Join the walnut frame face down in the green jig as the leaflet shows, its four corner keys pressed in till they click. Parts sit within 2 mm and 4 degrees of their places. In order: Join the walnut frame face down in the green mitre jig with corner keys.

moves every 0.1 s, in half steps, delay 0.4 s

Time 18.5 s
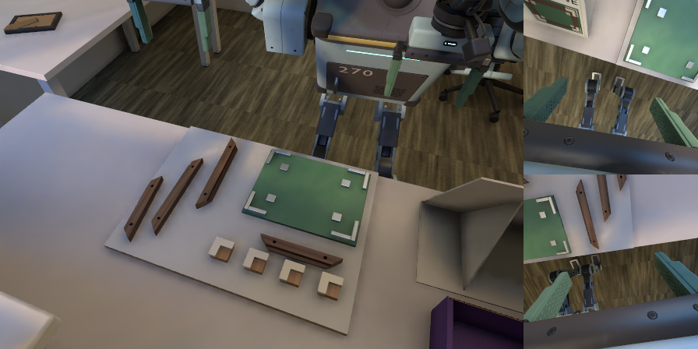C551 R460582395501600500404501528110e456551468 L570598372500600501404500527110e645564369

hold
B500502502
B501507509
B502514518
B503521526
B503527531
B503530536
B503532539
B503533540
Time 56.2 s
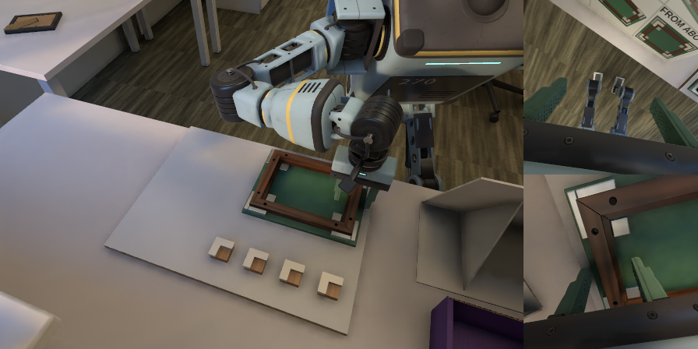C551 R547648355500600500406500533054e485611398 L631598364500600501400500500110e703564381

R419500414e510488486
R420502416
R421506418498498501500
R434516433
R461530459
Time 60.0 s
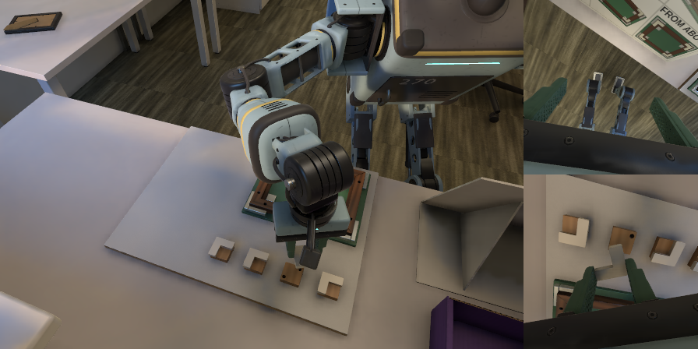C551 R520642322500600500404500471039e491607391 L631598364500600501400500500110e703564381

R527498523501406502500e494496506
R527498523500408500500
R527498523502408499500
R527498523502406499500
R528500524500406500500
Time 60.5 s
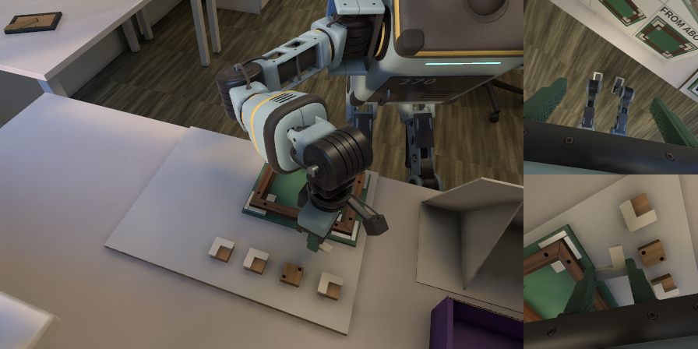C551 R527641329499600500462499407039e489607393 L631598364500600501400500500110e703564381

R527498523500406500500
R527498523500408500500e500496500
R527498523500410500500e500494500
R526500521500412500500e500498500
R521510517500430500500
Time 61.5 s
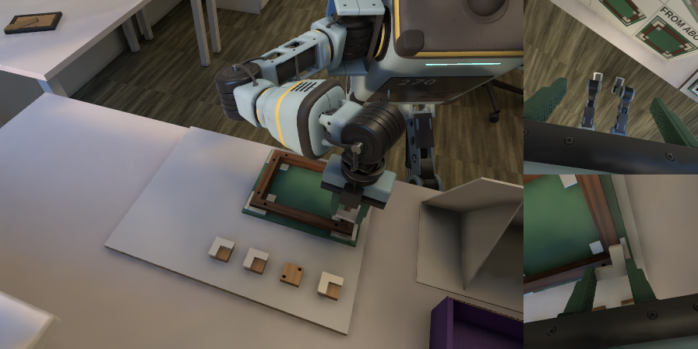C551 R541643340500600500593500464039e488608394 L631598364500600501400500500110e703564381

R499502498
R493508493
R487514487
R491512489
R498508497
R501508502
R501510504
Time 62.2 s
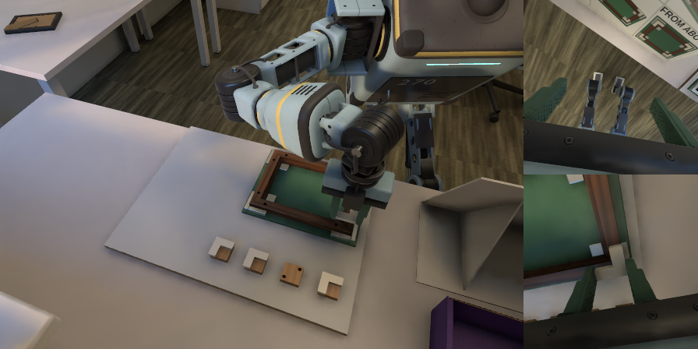C551 R540644339500600500594500467039e488609394 L631598364500600501400500500110e703564381

R499512503
R498514501
R497512499
hold
hold
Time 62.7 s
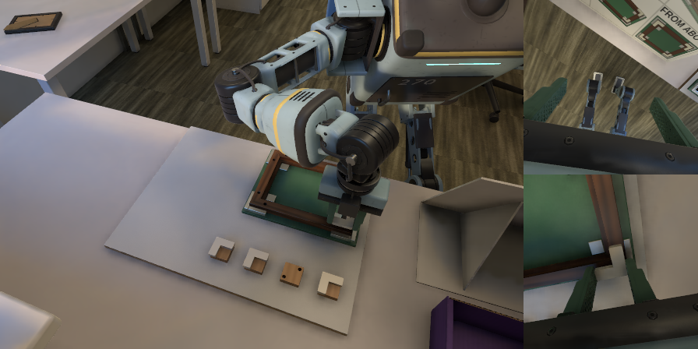C551 R539647339500600500594500467039e488610395 L631598364500600501400500500110e703564381

hold
R499516498
R499522498
R497526499
R497524499
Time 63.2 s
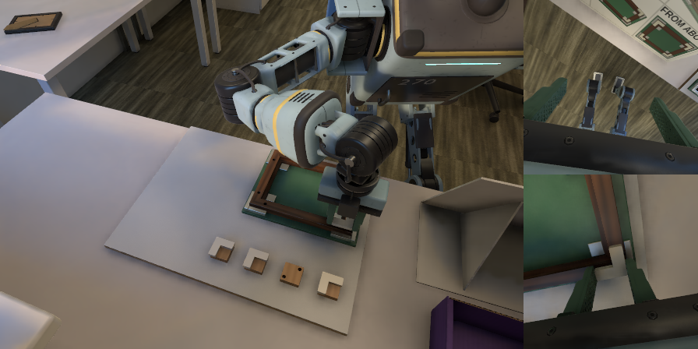C551 R539647339500600500594500467039e488610395 L631598364500600501400500500110e703564381

R497524499
R497522499
R497512499
R498504501
R500502500
hold
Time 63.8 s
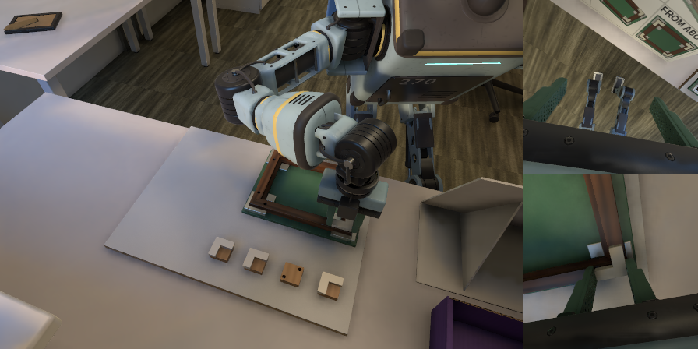C551 R539649339501600500594499467039e488611395 L631598364500600501400500500110e703564381

hold
hold
R498502501500500500515
hold
hold
R499502498
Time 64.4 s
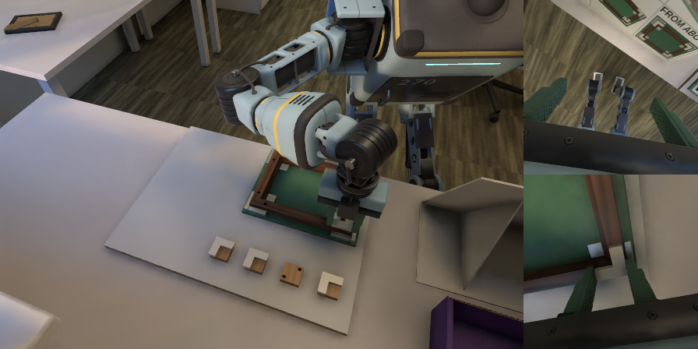C551 R539649339500600500594500467039e488611395 L631598364500600501400500500110e703564381

R499498498
R497480492
R494460480
R485464448
R475482416500502500500e537482461
R469496398500504500500e547484455
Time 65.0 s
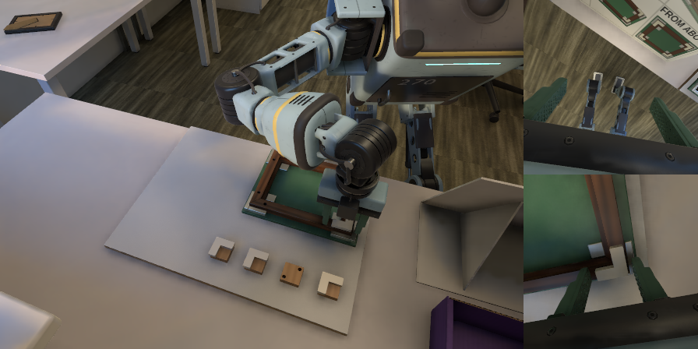C551 R539648339500600500594500467054e488611394 L631598364500600501400500500110e703564381

R468506401e551490454
R477522429e540502466
R488530460498502501500e523504480
R493522483e509504492
R497508495498500501500
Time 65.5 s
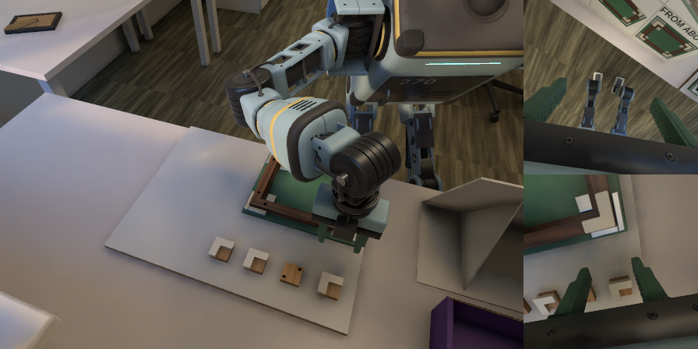C551 R533642319501600500594499465054e499607384 L631598364500600501400500500110e703564381

hold
hold
R503520501500498500500
R504538499500494500500
R503530498
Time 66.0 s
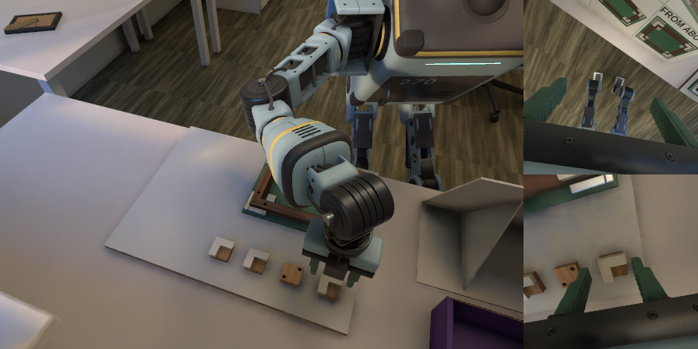C551 R531647311500600500594500465054e501607382 L631598364500600501400500500110e703564381

hold
hold
hold
R500500500500500500460
R500500500500500500460
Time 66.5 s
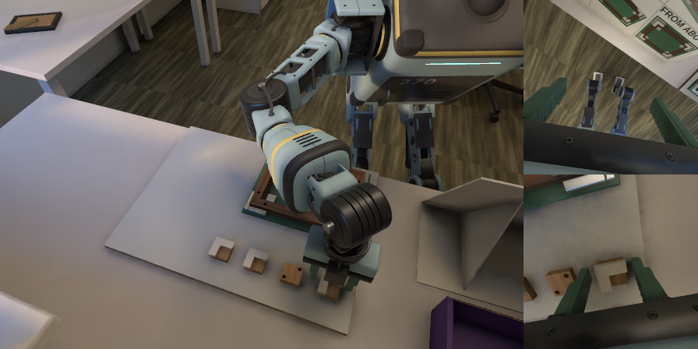C551 R531652311500600500594500467054e501610382 L631598364500600501400500500110e703564381

R501500502500500500460
R501500502500500500490
R500494500500500500490
R500482500500500500490
R504464509500508500500
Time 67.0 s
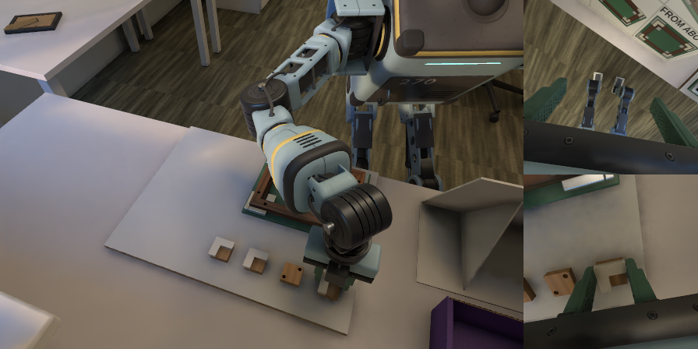C551 R532652311500600500594500467039e501610382 L631598364500600501400500500110e703564381

R512448526500520500500
R520452549500538500500
R530474571502558499500
R539494587502568499500e463502532
R542498592502572499500e463488534
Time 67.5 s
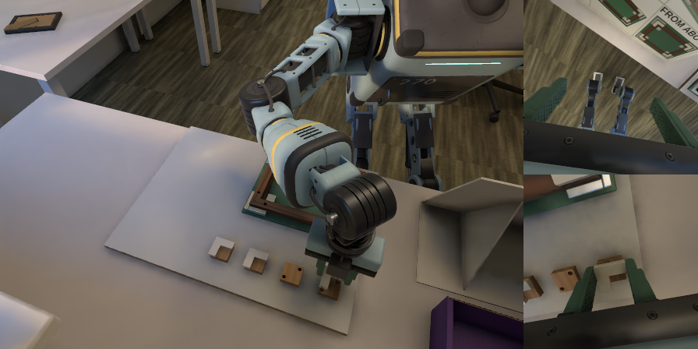C551 R533645314500600500592500460039e500607383 L631598364500600501400500500110e703564381

R543496594502576499500e462466540
R544496596502578499500e466454539
R545496600501578497500e472446538
R545500600502578496500e480450532 Le500500500
R545500600503578498500e487468523
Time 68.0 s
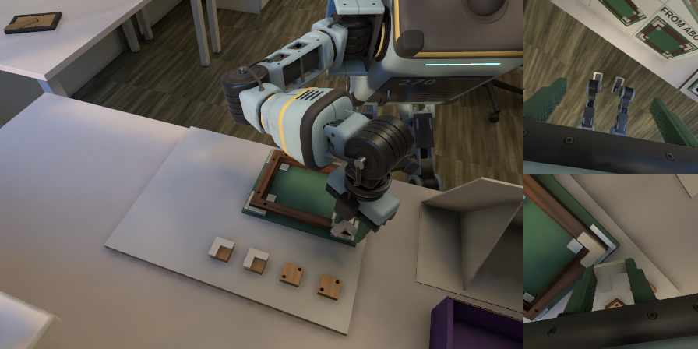C551 R543641337499600499551500414039e490604392 L631598364500600501400500500110e703564381

R540504586503568498500e495486511
R530514564502552499500e496494508 Le498496501
R517518539502532499500
R508512519502514499500
hold
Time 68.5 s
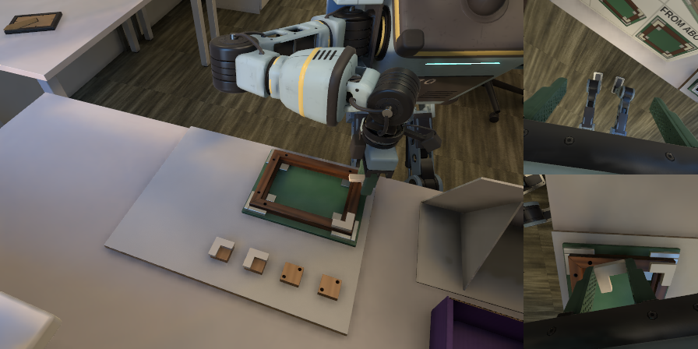C551 R554641363500600499482499402039e485594399 L631598364500600501400500500110e703564381

hold
R486510507500502500500
R473518513
R479514509
R492508503
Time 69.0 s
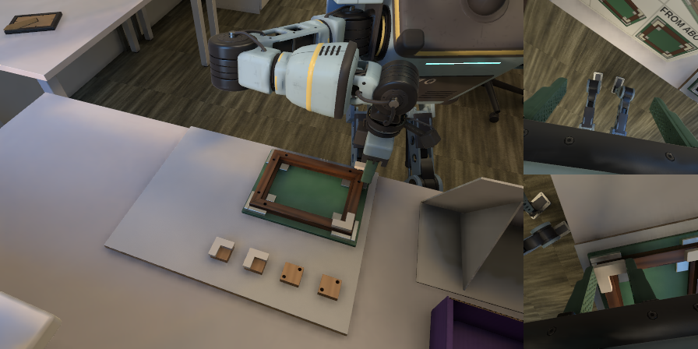C551 R556643369500600500468500405039e485594400 L631598364500600501400500500110e703564381

R502508499
R505510497
R503512498
R500514500
R498512501
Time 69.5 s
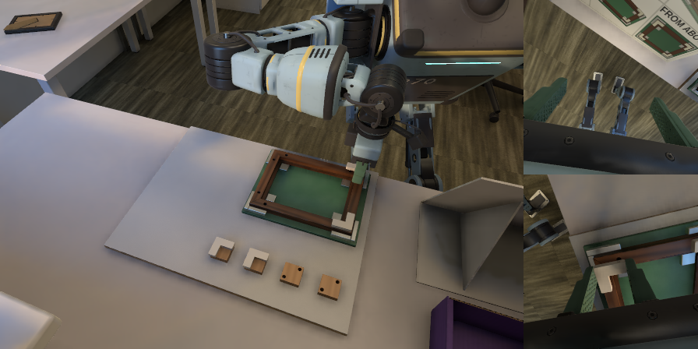C551 R552647370500600500467500406039e482596403 L631598364500600501400500500110e703564381

hold
hold
R500516500
R500524500
R500526500
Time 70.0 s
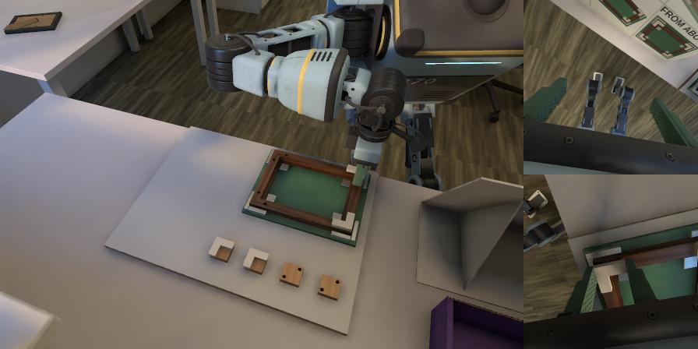C551 R553648370500600500467500406039e482597403 L631598364500600501400500500110e703564381

R498524501
R498526501
R498524501
R498516501
R498506501
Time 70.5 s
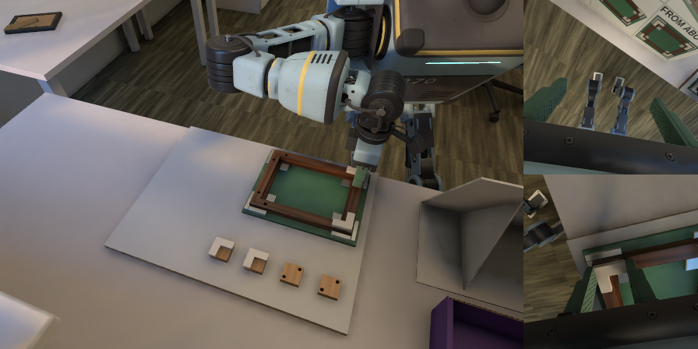C551 R553649370500600500467500406039e482597403 L631598364500600501400500500110e703564381

R498504501
hold
hold
hold
R498504501500500500515
hold
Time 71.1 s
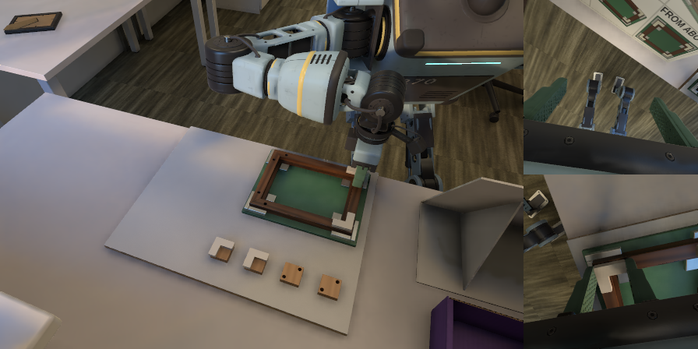C551 R553649370500600500467500406039e482598403 L631598364500600501400500500110e703564381

hold
hold
R499498498
R493478493
R479456483
R446462459e488486525
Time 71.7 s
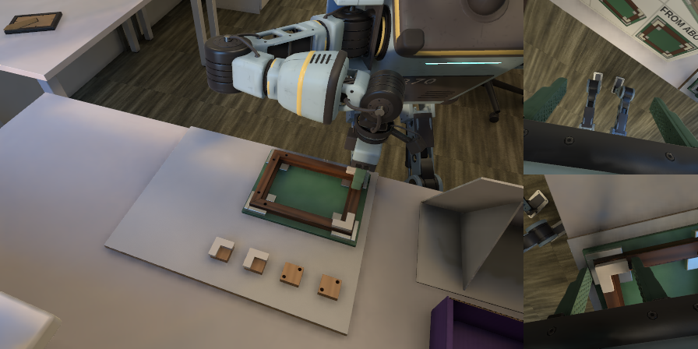C551 R553649371500600500467500406053e482598403 L631598364500600501400500500110e703564381

R416482435
R401496424
R396502423
R399502423
R398502421499502503500
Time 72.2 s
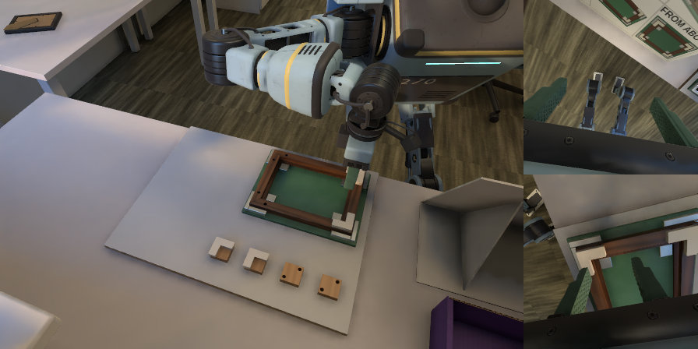C551 R542642362501600500467500406054e480596408 L631598364500600501400500500110e703564381

R398500421e506498484
R398502421e512496478
R399502423e518496469
R405508426e525500462
R431522447e520504468
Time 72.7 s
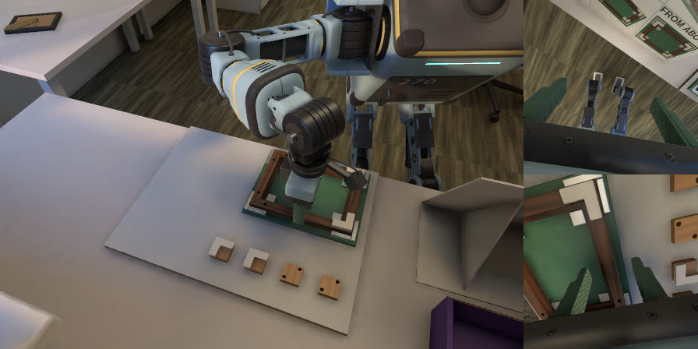C551 R514642340501600501466501406054e479598408 L631598364500600501400500500110e703564381

R459536467
R481526486499500503500
R497510495
hold
R500500500
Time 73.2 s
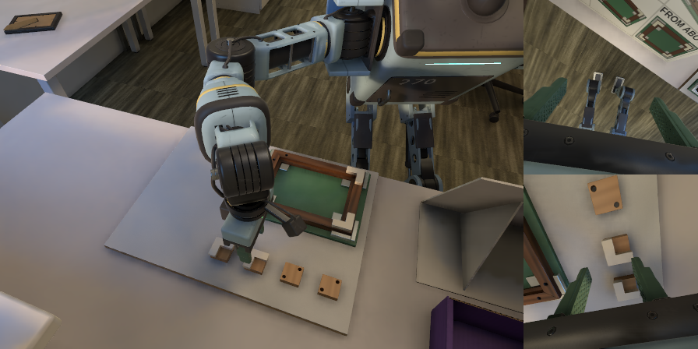C551 R493646324501600500466501406054e484599400 L631598364500600501400500500110e703564381

R500502500
R506518494
R509532489
R507524493
R503508498
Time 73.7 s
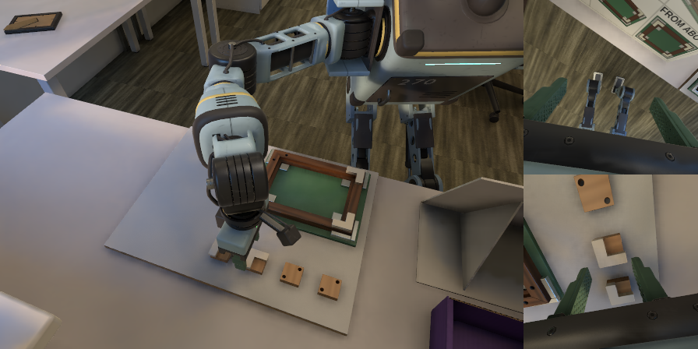C551 R493647323500600500466500406054e484599400 L631598364500600501400500500110e703564381

hold
hold
R500500500500500500460
R500500500500500500460
R500500500500500500460
R500500500500500500490
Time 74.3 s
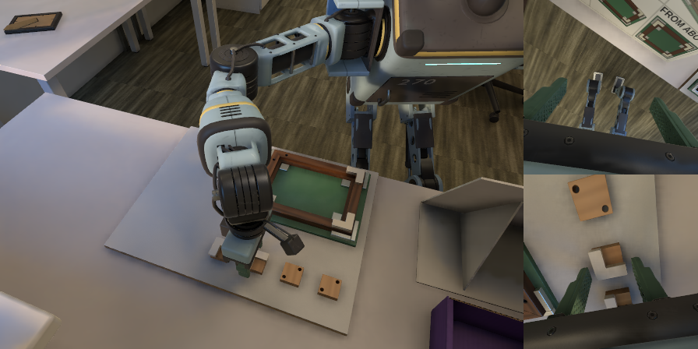C551 R494652322500600500466500406054e485601399 L631598364500600501400500500110e703564381

R500498500500500500490
R500488500500500500490
R501474502500498500500
R502456511500486500500
R503448522500468500500
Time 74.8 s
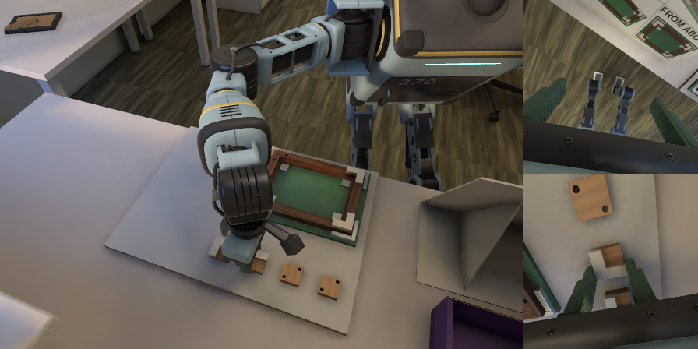C551 R494652322500600500466500406039e485601399 L631598364500600501400500500110e703564381

R506464542500444500500e476486533
R510484556502424499500e469494547
R510494563502416499500
R511496564502412499500
R511498564502412499500
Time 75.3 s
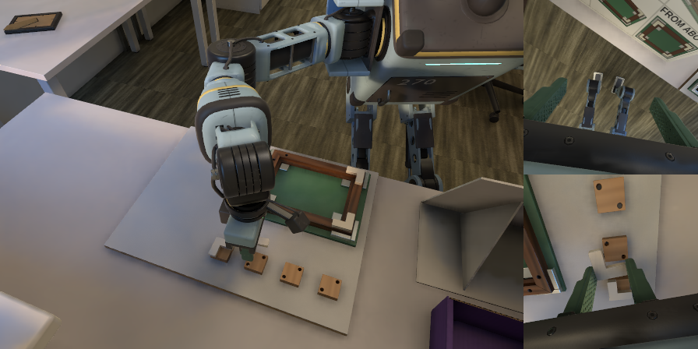C551 R495642327500600500490500400039e482598403 L631598364500600501400500500110e703564381

R511498564500414500500
R510498563500414500500
R510500558502420499500
R508510545502440499500
R507518529500460500500
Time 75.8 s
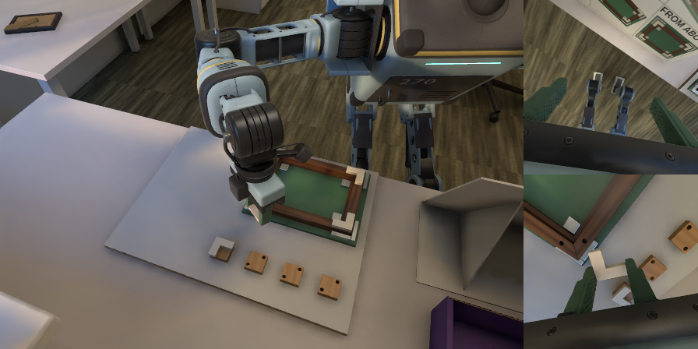C551 R498641345500600500566500425039e474600417 L631598364500600501400500500110e703564381

R504514514500478500500
hold
hold
R493508493
R488516486500498500500e500496493
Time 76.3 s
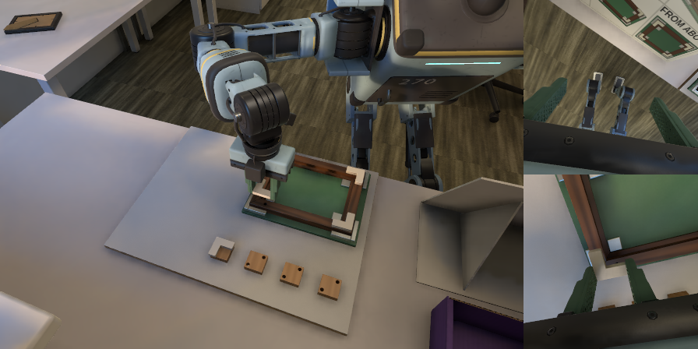C551 R500643355500600500594500466039e471603426 L631598364500600501400500500110e703564381

R492514488e500496493
R497508495e500500500
R499508503e498502501
R501508504e498500504
R501512502
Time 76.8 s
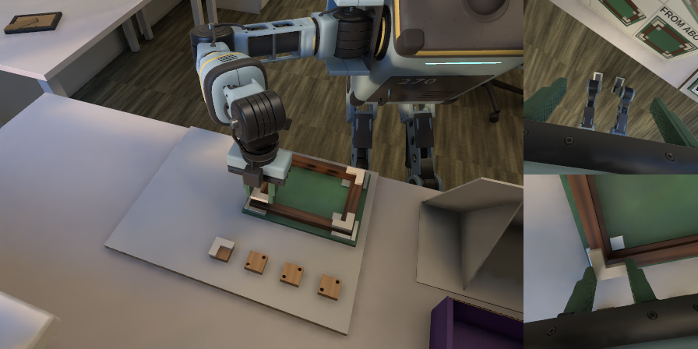C551 R498645353500600500595500468039e472602425 L631598364500600501400500500110e703564381

R498516501
R498514501
R498512501
hold
hold
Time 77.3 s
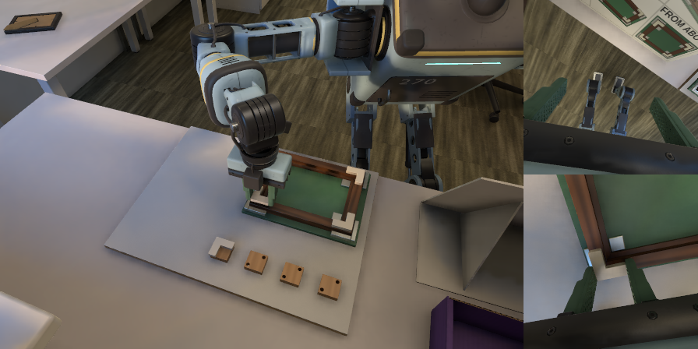C551 R499647353500600499594500467039e471602426 L631598364500600501400500500110e703564381

R498518501
R498524501
R498528501
R498526501
hold
R498524501
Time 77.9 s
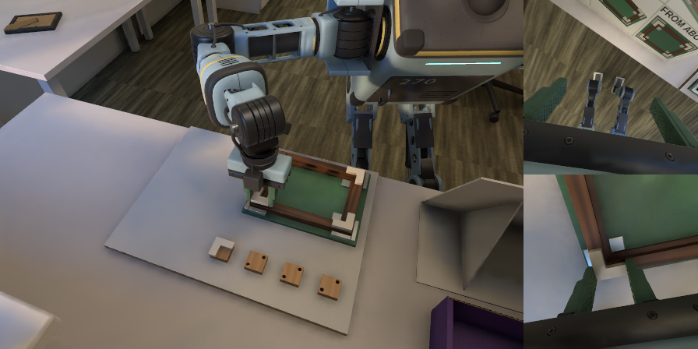C551 R499648353500600499594499467039e471603426 L631598364500600501400500500110e703564381

R498516501
R498506501
hold
hold
R498504501
hold
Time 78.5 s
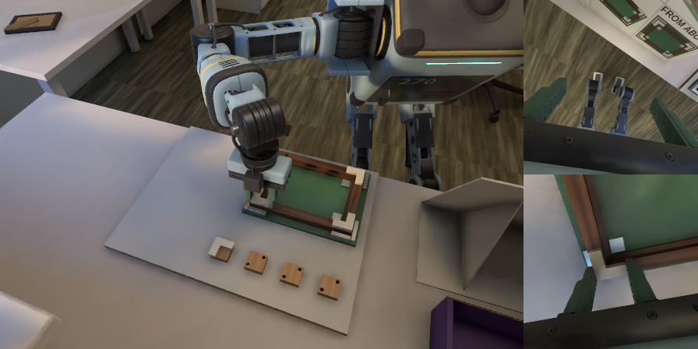C551 R499649353500600500594500467039e471603426 L631598364500600501400500500110e703564381

R498504501503500501515
hold
R500504500500498500500
hold
R500498500500500500500
R497480495
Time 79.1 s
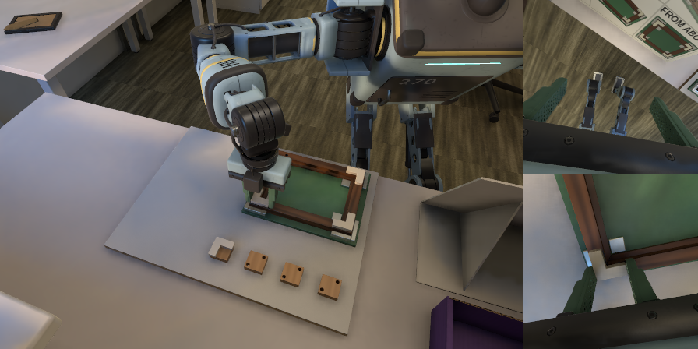C551 R498649354500600501594500467053e471603425 L631598364500600501400500500110e703564381

R489460483
R466464456500502500500
R443482428
R433496413e525484433
R435506416500502500500
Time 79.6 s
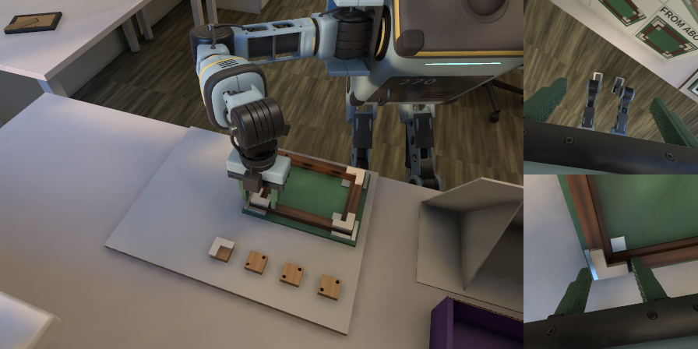C551 R498646353500600500595500468054e472602424 L631598364500600501400500500110e703564381

R452520438
R472534466
R487524484499500503500
hold
hold
